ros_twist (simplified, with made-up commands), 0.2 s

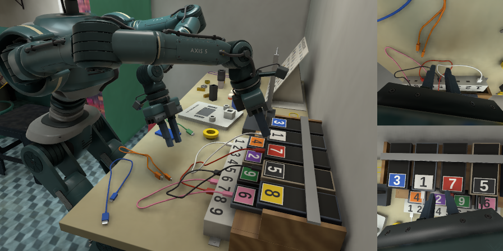R 649 -102 176, 41 12 -90, 28 -96 0, 24. L 395 -97 90, 39 -16 -91, 37 93 0, 24. Base. Camera 661 -769 503, -28 85 -45, 95 31 1

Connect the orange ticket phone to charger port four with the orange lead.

right_twist: {linear: {x: 0.008, y: -0.046, z: 0.012}, angular: {x: 0.00, y: 0.00, z: 0.19}}
right_gripper: {position: 0.024}
left_twist: {linear: {x: -0.147, y: -0.142, z: -0.084}, angular: {x: -0.03, y: -0.02, z: -0.28}}
left_gripper: {position: 0.024}
cmd_vel: {linear: {x: 0.000, y: 0.000}, angular: {z: 0.00}}
